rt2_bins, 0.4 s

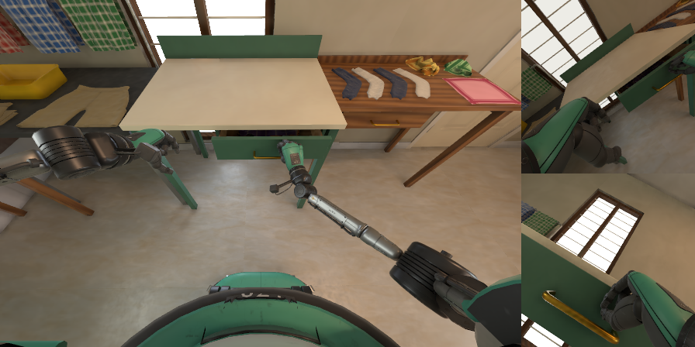R 620 -77 783, 83 25 -50, 50 9 86, 0, tips 13 37 123, 20 46 122, 6 44 68, -10 41 61, -21 40 55. L 431 242 929, 16 -11 -98, -98 7 -16, 32, tips 15 -15 125, 15 -79 126, 7 -44 74, -10 -40 66, -22 -39 59. Base. Head 0 48. Camera 125 1 1295, 58 0 -82, 0 -100 0

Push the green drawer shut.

0 135 127 128 128 128 128 255 128 128 128 128 129 128 128 128 128 128 128 128 128 128 128 128 128 128 128 128 128 171 128 128 128 128 128 128 128 128 128 128 128 128 128 128 128 128 128 128 128 128
